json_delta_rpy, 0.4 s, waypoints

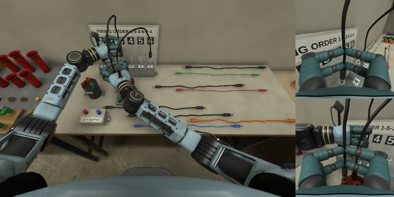R 558 162 176, 87 49 0, 49 -87 0, 1, tips 19 -8 109, 19 9 109, -19 9 109, -19 -8 109. L 686 127 202, 64 -77 0, -77 -64 0, 0, tips 19 8 109, 19 -9 109, -19 -6 108, -19 7 108. Base. Head 0 57. Camera 124 2 572, 54 0 -84, 0 -100 0

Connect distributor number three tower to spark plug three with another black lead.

{"right": {"position": {"x": 2.2, "y": 1.2, "z": -13.0}, "rotation": {"roll": 0.4, "pitch": 0.6, "yaw": 0.0}, "grip": 0.00, "thumb": {"thumb_x": 0.0, "thumb_y": 9.7, "thumb_z": -7.9}, "index": {"index_x": 0.0, "index_y": -14.6, "index_z": -12.1}, "middle": {"middle_x": 0.0, "middle_y": -15.0, "middle_z": -12.0}, "ring": {"ring_x": 0.0, "ring_y": 14.5, "ring_z": -12.3}}, "left": {"position": {"x": 4.3, "y": -3.6, "z": -12.9}, "thumb": {"thumb_x": 0.0, "thumb_y": -9.4, "thumb_z": -7.3}, "index": {"index_x": 0.0, "index_y": 15.2, "index_z": -11.5}, "middle": {"middle_x": 0.0, "middle_y": 12.0, "middle_z": -10.6}, "ring": {"ring_x": 0.0, "ring_y": -12.7, "ring_z": -10.6}}, "base": {"forward": 0.1, "left": -0.2, "turn_left": 0.0}, "head": {"pan": -0.1, "tilt": 0.0}}
